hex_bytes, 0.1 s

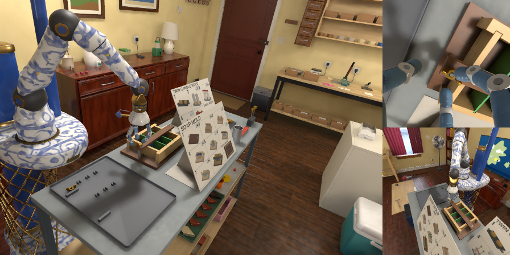R -166 582 916, 1 100 0, 53 0 85, 41, tips 0 -44 147, 18 10 146, -18 10 146. Base. Camera 1549, 6 47 88, 99 -13 0

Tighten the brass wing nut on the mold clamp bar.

7E28068017FA80254CB64800800800800800800800800800800800800
